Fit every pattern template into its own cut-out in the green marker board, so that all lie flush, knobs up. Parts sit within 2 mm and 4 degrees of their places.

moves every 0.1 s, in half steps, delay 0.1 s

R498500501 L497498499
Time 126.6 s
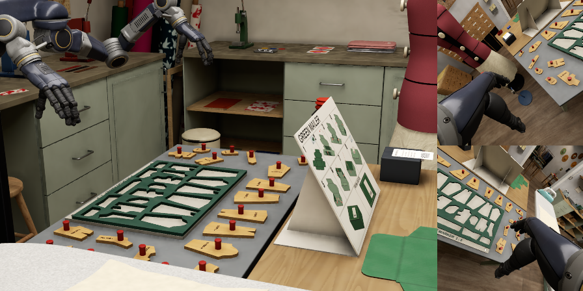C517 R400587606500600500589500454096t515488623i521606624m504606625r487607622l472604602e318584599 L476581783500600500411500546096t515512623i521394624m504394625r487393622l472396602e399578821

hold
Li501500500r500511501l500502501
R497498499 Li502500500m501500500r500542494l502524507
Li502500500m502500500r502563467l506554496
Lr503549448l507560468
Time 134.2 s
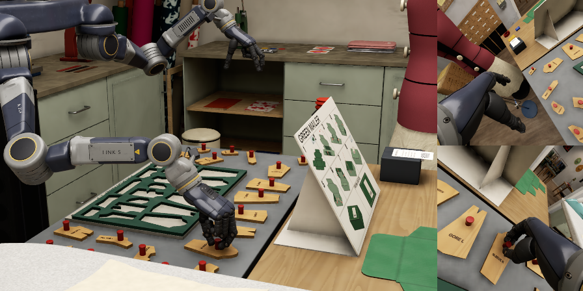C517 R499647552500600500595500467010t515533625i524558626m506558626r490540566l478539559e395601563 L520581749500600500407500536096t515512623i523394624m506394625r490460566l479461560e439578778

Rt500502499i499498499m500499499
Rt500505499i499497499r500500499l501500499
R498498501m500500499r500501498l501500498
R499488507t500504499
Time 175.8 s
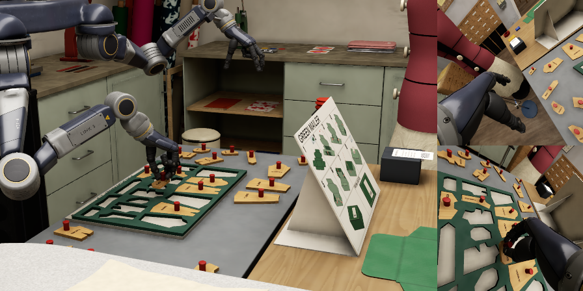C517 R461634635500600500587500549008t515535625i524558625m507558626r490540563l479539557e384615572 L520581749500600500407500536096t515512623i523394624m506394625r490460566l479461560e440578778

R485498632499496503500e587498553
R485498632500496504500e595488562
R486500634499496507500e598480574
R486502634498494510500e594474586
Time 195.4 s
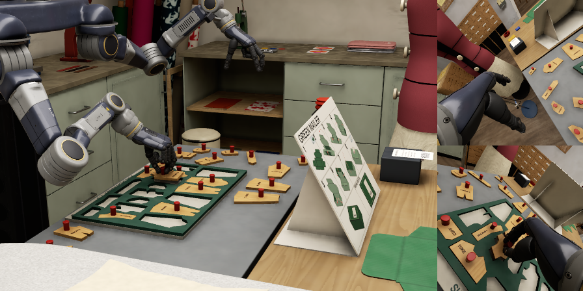C517 R459640660513599507599487502007t515534625i524555626m506557626r490540563l479539557e408608580 L520581749500600500407500536096t515512623i523394624m506394625r490460566l479461560e440578778

R497504499501496493500
R497506499
R497508499501500497500
R493506499
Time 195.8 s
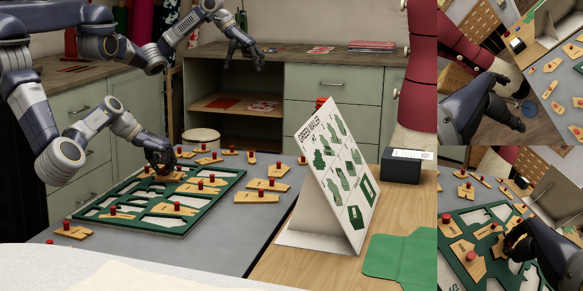C517 R459641660516598508599484504007t515534625i524555626m506557626r490540563l479539557e407608578 L520581749500600500407500536096t515512623i523394624m506394625r490460566l479461560e440578778

R490502496498500501500
R495504498494500507500
R503510501493500514500
R505512502492500516500
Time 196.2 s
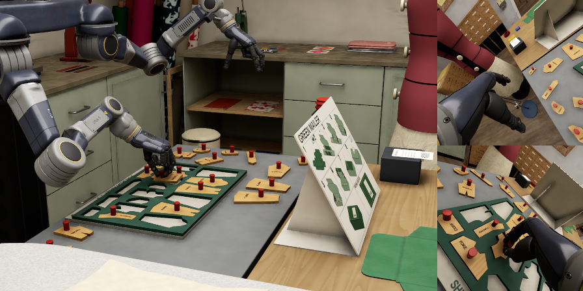C517 R458643660512599506599487504007t515534625i524555626m506557626r490540563l479539557e407608579 L520581749500600500407500536096t515512623i523394624m506394625r490460566l479461560e440578778

R506508504491500515500
R502502504495500509500
R498500501
hold
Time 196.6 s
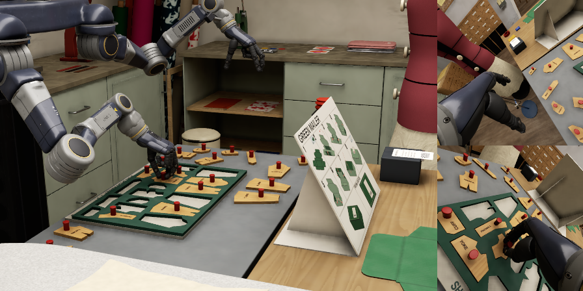C517 R459644660503600501600497504007t515534625i524555626m506557626r490540563l479539557e412607583 L520581749500600500407500536096t515512623i523394624m506394625r490460566l479461560e440578778

hold
hold
hold
R498500496
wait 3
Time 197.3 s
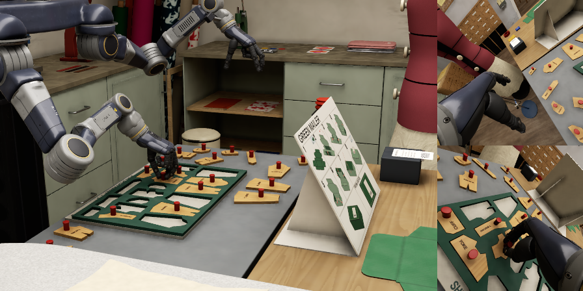C517 R459645660504600501600496504007t515534625i524555626m506557626r490540563l479539557e411607582 L520581749500600500407500536096t515512623i523394624m506394625r490460566l479461560e440578778

Rt500502499i500499499
R497498499t500501500i500500501m500499500
Rt500498500i500502500m500502500
Rt500497500i499503499m500503500
Rt500496500i500507501m500504500
R497498499t500493500i500510500m500508500r500500501l500500501
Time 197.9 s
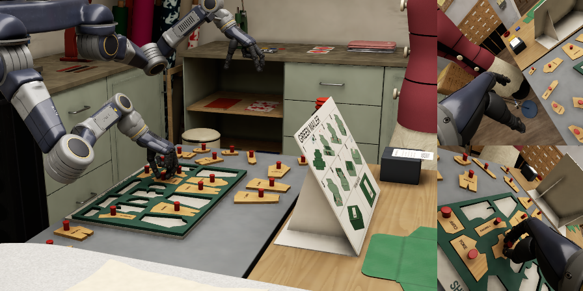C517 R459644660504600501600496504012t515532625i524558626m506560626r490540563l479539557e411607582 L520581749500600500407500536096t515512623i523394624m506394625r490460566l479461560e440578778

R497490497t500492500i500511499m500509500r500500502l500500502
R495480493500496500500t500495500
R487468479498486501500i500504499r500500502e498478468
R479462459498472501500l500500501e481466439
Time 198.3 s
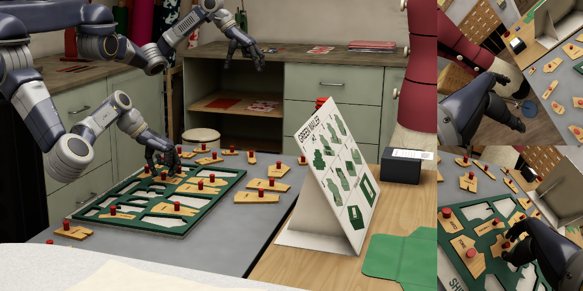C517 R458642659503600501600497507030t515524625i524570626m506569626r491540565l479539559e411607582 L520581749500600500407500536096t515512623i523394624m506394625r490460566l479461560e440578778

R467466431497454499500i500499500e445452399
R455476413497442499500e414432376
R452486410498440501500e399412377
R454496415499442503500e405396401
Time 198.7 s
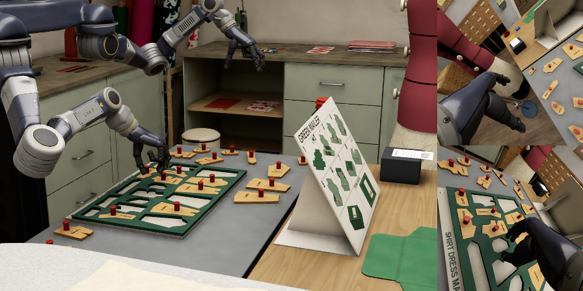C517 R451635644504600500591497541030t515524625i524569625m506569626r491540566l478539559e400596562 L520581749500600500407500536096t515512623i523394624m506394625r490460566l479461560e439578778

R459500426499446503500e421388425
R463500433501452502500e441378447
R469500437501458502500e459380465
R472500438498462501500e468398481
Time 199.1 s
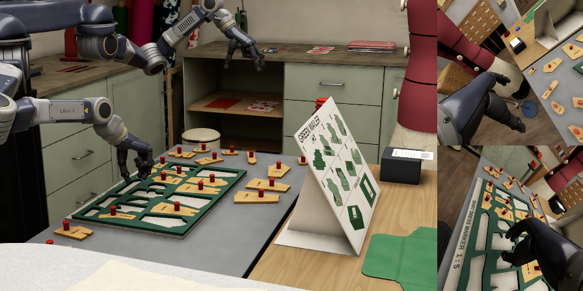C517 R442635628502600501568498573030t515524625i524569625m506569626r491540566l478539559e383573545 L520581749500600500407500536096t515512623i523394624m506394625r490460566l479461560e439578778

R473500440498462501500e458440487
R471500441498460501500e442488491
R468498438500456500500
R464498435500452500500
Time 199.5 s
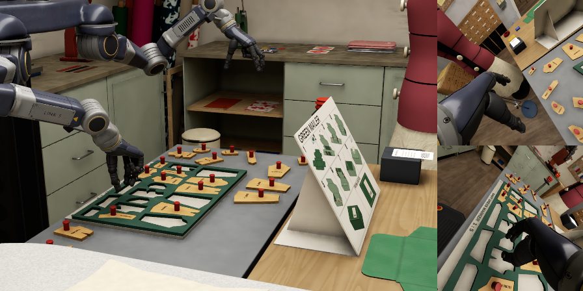C517 R436635615502600500545499589030t515524625i524569625m506569626r491540566l478539559e373559542 L520581749500600500407500536096t515512623i523394624m506394625r490460566l479461560e440578778

R460500426498446501500
R457500416499440503500e475506502
R451500408499434503500e487496501
R447500399498428501500e496490500
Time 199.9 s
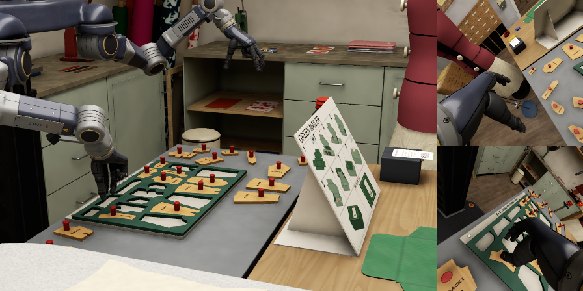C517 R428635598502600500505499600030t515524625i524569625m506569626r491540566l478539559e362563542 L520581749500600500407500536096t515512623i523394624m506394625r490460566l479461560e439578778

R445500393498426501500e504484498
R445500393499426503500e512478497
R445500393497424503500e516478498
R447502392496424502500e514478498
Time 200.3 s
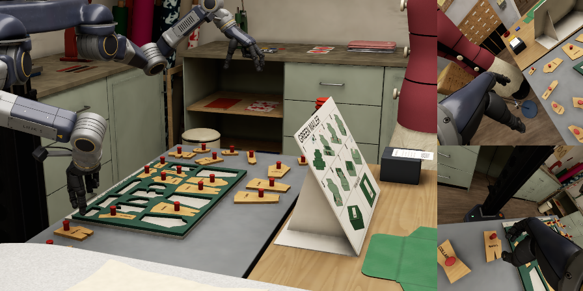C517 R416635575502600501453499588030t515524625i524569625m506569626r491540566l478539559e360560542 L520581749500600500407500536096t515512623i523394624m506394625r490460566l479461560e440578778

R450512401496432502500e512482497
R456522414497442503500e512488497
R469524441497458503500
R484520468496476502500
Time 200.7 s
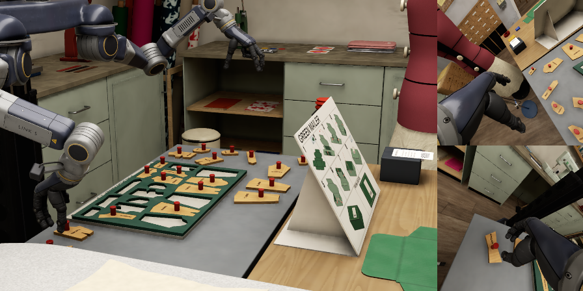C517 R406638555500600501418500558030t515524625i524569625m506569626r491540566l478539559e362556542 L520581749500600500407500536096t515512623i523394624m506394625r490460566l479461560e440578778

R492512486
R496504495498496501500
hold
hold
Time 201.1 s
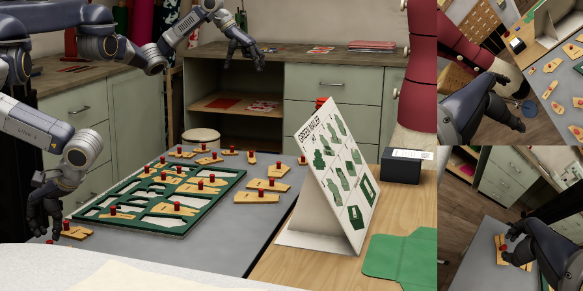C517 R405640552500600501414500551030t515524625i524569625m506569626r491540566l478539559e362557542 L520581749500600500407500536096t515512623i523394624m506394625r490460566l479461560e440578778

R500500500
Rt500504500i500497500m500496500
R501504502t500507500i500495500m500494500
R501510502i500495500m500494500
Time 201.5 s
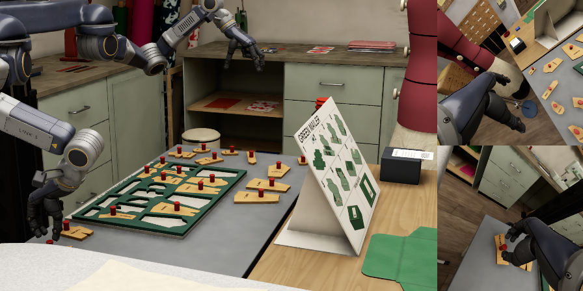C517 R405641552500600500414500551026t515526625i524567625m506567626r491540566l478539559e363557542 L520581749500600500407500536096t515512623i523394624m506394625r490460566l479461560e440578778

R501518502t500506499i500495500m500494499
R498524501t500506500i500495500m500494500
R498522501t500505500i500495500m500494500
R498516501t500504500i500494500m500495500
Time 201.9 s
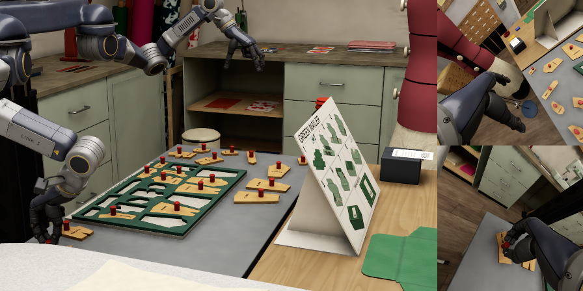C517 R405645553500600500414499551011t515534625i524561626m506559626r491540566l478539559e364560542 L520581749500600500407500536096t515512623i523394624m506394625r490460566l479461560e440578778

R498510501t500502499i500498499m500499499
Rt500504498m500499499r500500499l501500499
R500502500r500500498l501500498
Rt500503499
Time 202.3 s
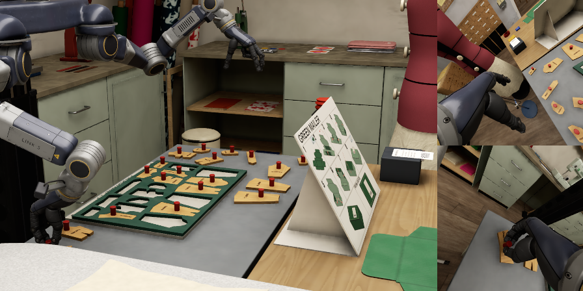C517 R405647553500600500414500551008t515536624i524559625m506557625r491540565l479539559e364561542 L520581749500600500407500536096t515512623i523394624m506394625r490460566l479461560e440578778

Ri499498500r499501498
hold
R500490504499504498500
R501478513500510500500
R507462532500526500500e489486500
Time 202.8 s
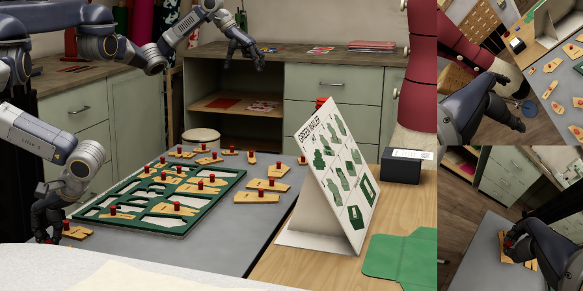C517 R406646553500600500415500552007t515536624i524559626m506557625r490541563l479539557e364561542 L520581749500600500407500536096t515512623i523394624m506394625r490460566l479461560e440578778

R513450553500546500500e483480501
R519452572500562500500e473492503
R523464586500572500500e463504505
R525480591500576500500e459512506
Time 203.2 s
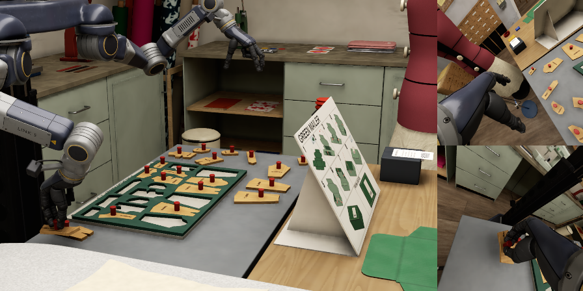C517 R409637564500600500435500576007t515536624i524559626m506557625r490541563l479539557e359558542 L520581749500600500407500536096t515512623i523394624m506394625r490460566l479461560e440578778

R526492593502578499500e460514508
R526498593501578497500e454516510
R522500590498576496500e457510511
R520500585498572494500e463502511
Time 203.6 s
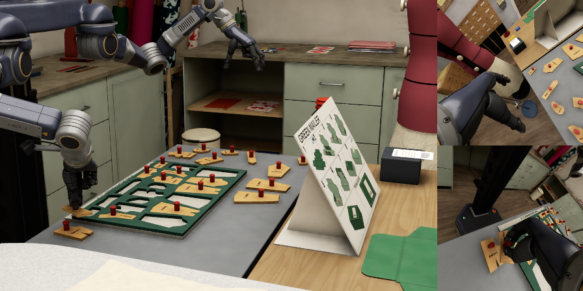C517 R415634584500600499487501599007t515536624i524559626m506557625r490541563l479539557e351560544 L520581749500600500407500536096t515512623i523394624m506394625r490460566l479461560e440578778

R519500577497564493500e473494507
R517500567497556493500e488488503
R515498557497548493500
R513498551497544493500
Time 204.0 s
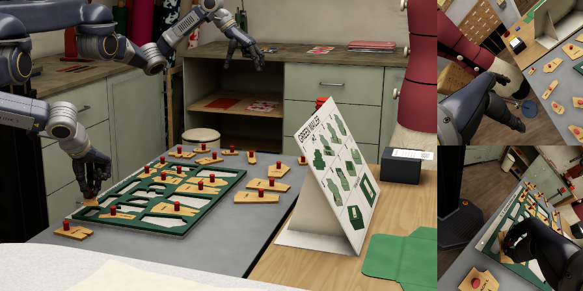C517 R419634600502600496535503594007t515536624i524559626m506557625r490541563l479539557e346559545 L520581749500600500407500536096t515512623i523394624m506394625r490460566l479461560e440578778

R510500550499540492500
R509504548499536492500
R508510546499536492500
R509514542499536492500
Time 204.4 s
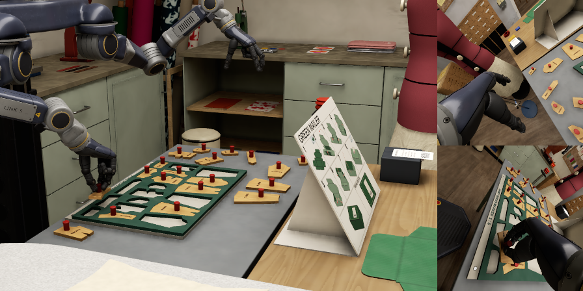C517 R422635611506600493561502579007t515536624i524559626m506557625r490541563l479539557e350559544 L520581749500600500407500536096t515512623i523394624m506394625r490460566l479461560e440578778

R510518539499536492500
R508518529497528493500
R505518517498518494500
R503514507
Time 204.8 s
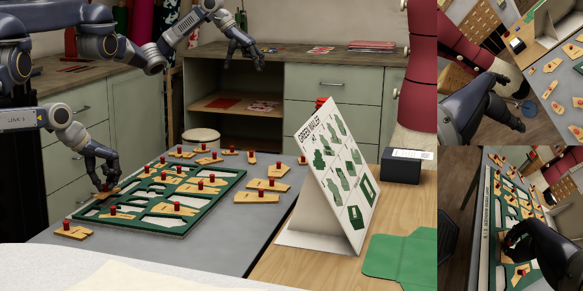C517 R424638620509599490579499561007t515536624i524559626m506557625r490541563l479539557e346585551 L520581749500600500407500536096t515512623i523394624m506394625r490460566l479461560e440578778

R501506502
hold
hold
R497502497502496499500
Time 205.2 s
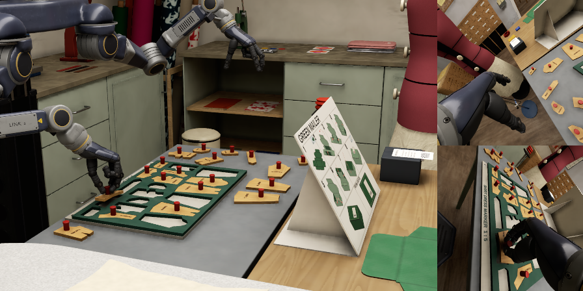C517 R425640621510599489581498559007t515536624i524559626m506557625r490541563l479539557e346589553 L520581749500600500407500536096t515512623i523394624m506394625r490460566l479461560e440578778

R496504495505492496500
R496508495
R497508497502498499500
R496506502
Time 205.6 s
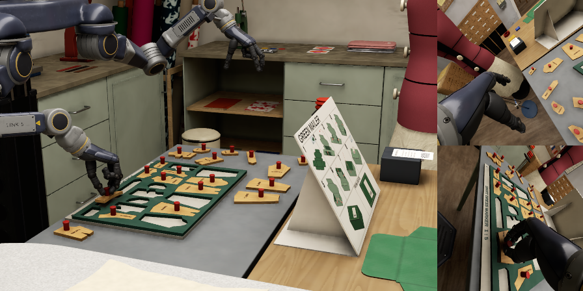C517 R425641620511599492579496561007t515536624i524559626m506557625r490541563l479539557e344586552 L520581749500600500407500536096t515512623i523394624m506394625r490460566l479461560e440578778

R493504505
R495506504504500505500
R499510498511500511500
R503512492516500513500
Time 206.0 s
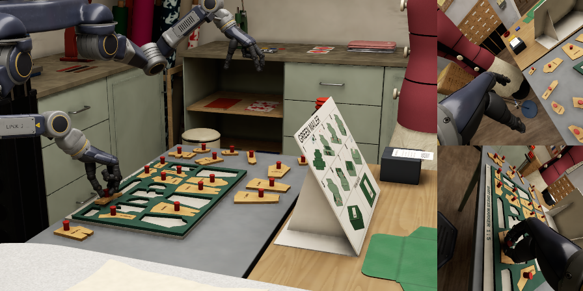C517 R424643621510599493579496562007t515536624i524559626m506557625r490541563l479539557e344586552 L520581749500600500407500536096t515512623i523394624m506394625r490460566l479461560e440578778

R505510491515500511500
R502506495509500507500
hold
hold
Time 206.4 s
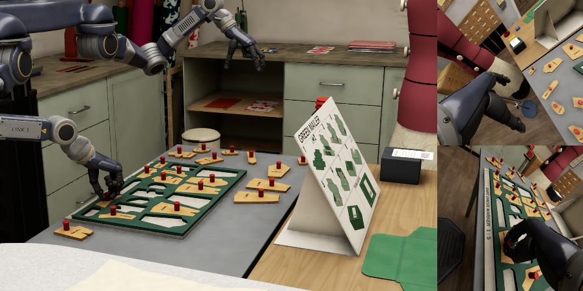C517 R425645620502600503579496561008t515535624i523559626m506557625r490541563l479539557e349579548 L520581749500600500407500536096t515512623i523394624m506394625r490460566l479461560e440578778

hold
Rt501502500l500500499
R497498499t500501500i500499500m500499500
Rt500499500i500501500m500501500l500500501
Rt500498500i500502500m500502500l500500501
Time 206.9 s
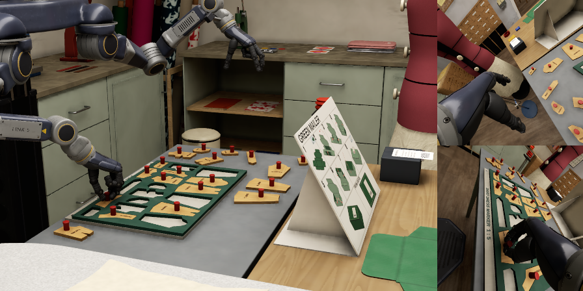C517 R425645620502600503579497561008t515535624i524559626m506557625r490541563l479539557e349579548 L520581749500600500407500536096t515512623i523394624m506394625r490460566l479461560e439578778

Rt500496500i500504500m500504500
R498498501t500495500i500505500m500505500
R500488500t500492500i500508500m500510500r500500501l501500501
R497476497500496500500t500493500r500500502
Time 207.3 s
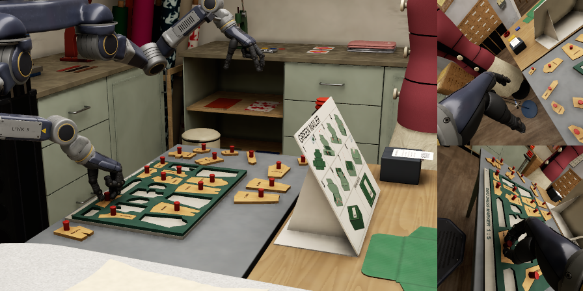C517 R425644620502600503579497561016t515531624i524563626m506561625r490541563l478539558e349579548 L520581749500600500407500536096t515512623i523394624m506394625r490460566l479461560e439578778

R492470490500486500500l500500501
R489470483500476500500r500500502l500500501
R489476474499466498500r500499501e535390479
R489486468497460499500e518424490
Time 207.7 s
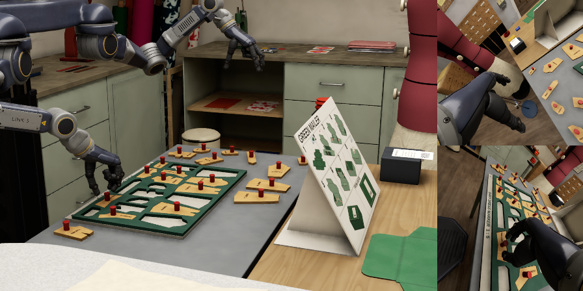C517 R423639618501600503572497569029t515525624i524569626m506569625r490541565l478539559e353566544 L520581749500600500407500536096t515512623i523394624m506394625r490460566l479461560e439578778

R486492467497456499500e493470499
R483494464499450498500e480506504
R481496458499442498500e482522503
R477498455500434500500e500522500
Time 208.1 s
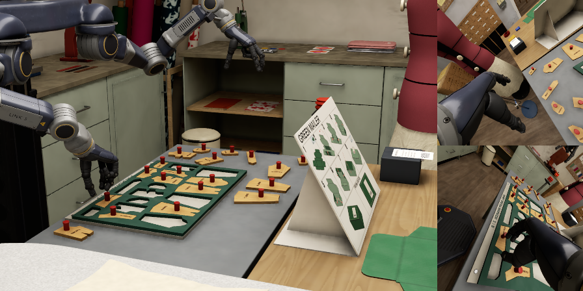C517 R421637610501600501546498589030t515525624i524569626m506569625r490540566l478539559e353557543 L520581749500600500407500536096t515512623i523394624m506394625r490460566l479461560e440578778

R475500450500426500500e523514497
R474500444499420498500e534504494
R474500442497418499500e544494492
R473500440496418502500e553492493
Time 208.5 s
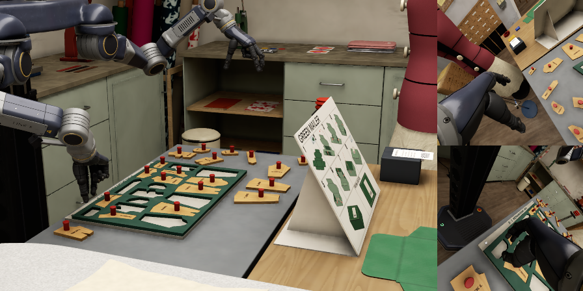C517 R416636599501600502494498600030t515525624i524569626m506569625r490540566l478539559e355560543 L520581749500600500407500536096t515512623i523394624m506394625r490460566l479461560e440578778

R473500440496416502500e556486494
R474502442496418500500e549482499
R475508445496426500500e542486498
R478514453498436501500e534492499
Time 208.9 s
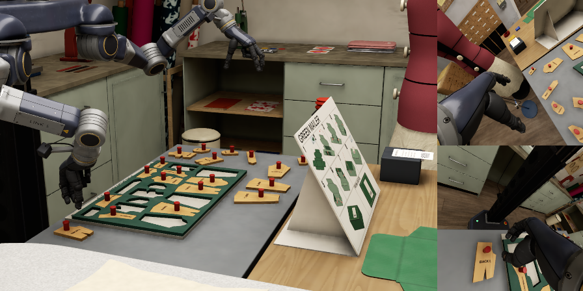C517 R411636586501600501437500578030t515525624i524569626m506569625r490540566l478539559e365557542 L520581749500600500407500536096t515512623i523394624m506394625r490460566l479461560e440578778

R485518469498456501500e528500499
R491518484498478501500e517502499
R495512493498490501500e509506501
Re504506500
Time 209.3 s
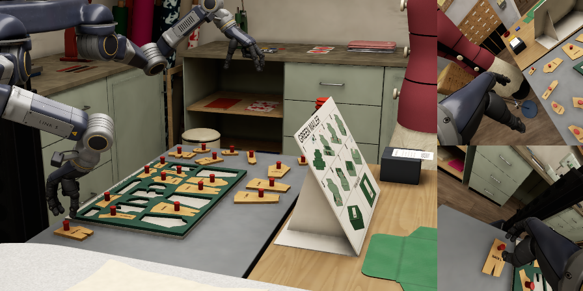C517 R408640579500600500415500553030t515525624i524569626m506569625r490540566l478539559e370556542 L520581749500600500407500536096t515512623i523394624m506394625r490460566l479461560e440578778

hold
R498500501
hold
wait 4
R499506503t500505500i500494500m500495500
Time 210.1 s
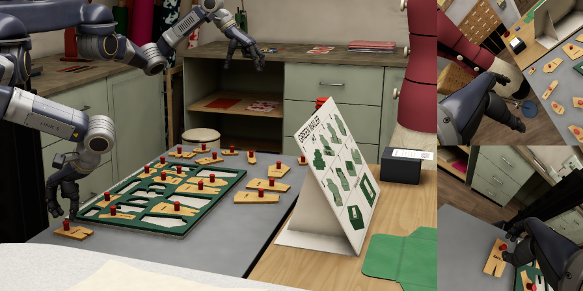C517 R407640579500600500414500551030t515525624i524569626m506569625r490540566l478539559e370557542 L520581749500600500407500536096t515512623i523394624m506394625r490460566l479461560e440578778

R499512503
R498520501t500505500i500494500m500495500
R498524501t500504500i500494500m500495500
R498522501t500504500i500494500m500495500e509510501
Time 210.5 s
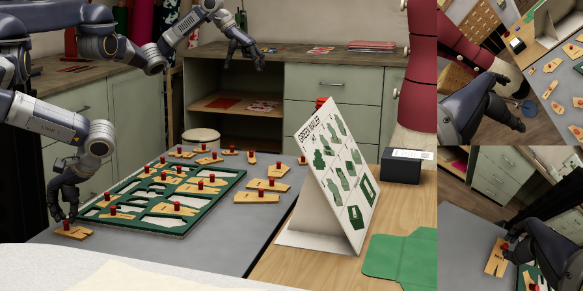C517 R408644579500600500414500551018t515530624i524563626m506564625r490540566l478539559e371559542 L520581749500600500407500536096t515512623i523394624m506394625r490460566l479461560e440578778

R499516498t500504500i500493500m500495500e509504501
R500508500t500504500i500493500m500495500
R498504501t500504500i500493499m500495500
Rt500499500i500499499m500495500
